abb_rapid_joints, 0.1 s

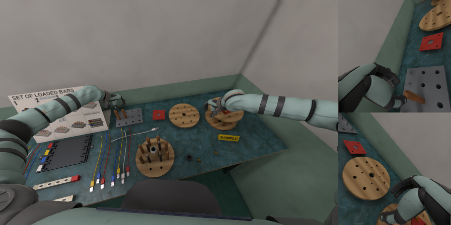R joints 69 64 -83 105 65 -51 68, 509 -199 172, 0 0 -100, 94 34 0, 42, tips 13 12 105, 20 66 105, 6 67 106. L joints 47 62 -54 76 94 -48 5, 562 342 136, 0 0 -100, -90 44 0, 26, tips 13 -20 104, 20 -59 105, 6 -59 105. Torso joints 384. Base. Head 3 49. Camera 80 5 663, 65 3 -76, 5 -100 0
T_ROB_R: MoveAbsJ [68.7,64.0,-82.6,105.2,64.8,-51.4,67.7], vmax, fine, tool0;
T_ROB_R: g_MoveTo 42.5;
T_ROB_R: Set_thumb [12.5,11.6,104.9];
T_ROB_R: Set_index [20.4,66.4,105.5];
T_ROB_R: Set_middle [5.9,67.0,105.8];
T_ROB_L: MoveAbsJ [47.1,62.2,-54.4,76.2,94.5,-47.7,4.7], vmax, fine, tool0;
T_ROB_L: g_MoveTo 26.5;
T_ROB_L: Set_thumb [12.6,-19.8,104.5];
T_ROB_L: Set_index [20.3,-58.9,104.9];
T_ROB_L: Set_middle [5.8,-58.9,105.2];
Set_torso [384.4];
Set_base [0.0,0.0,0.0];
Set_head [3.0,48.6];

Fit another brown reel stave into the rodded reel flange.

T_ROB_R: MoveAbsJ [68.7,64.0,-82.7,105.1,64.9,-51.4,67.7], vmax, fine, tool0;
T_ROB_R: g_MoveTo 42.7;
T_ROB_R: Set_thumb [12.7,11.0,104.8];
T_ROB_R: Set_index [20.4,66.6,105.5];
T_ROB_R: Set_middle [5.8,67.1,105.7];
T_ROB_L: MoveAbsJ [46.5,61.6,-54.5,75.7,93.8,-46.9,4.2], vmax, fine, tool0;
T_ROB_L: g_MoveTo 26.1;
T_ROB_L: Set_thumb [12.8,-19.5,104.5];
T_ROB_L: Set_index [20.3,-58.4,104.9];
Set_base [0.2,-0.1,0.0];
